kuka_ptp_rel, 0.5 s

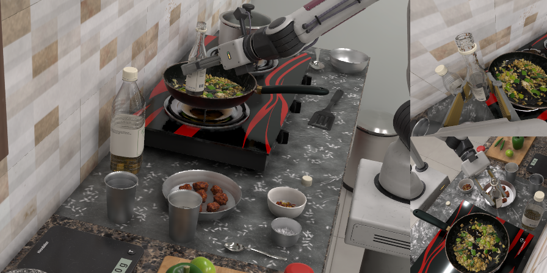R joints -24 7 120 95 -37 -66, 587 70 278, 80 -30 -52, -38 -92 -5, 44. Camera 175 1594 917, 21 -86 -47, -96 -28 9

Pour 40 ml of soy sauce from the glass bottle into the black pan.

PTP_REL {A1 -0.51, A2 0.35, A3 -0.09, A4 -0.41, A5 -1.18, A6 -0.49}
GRIP(29.8)
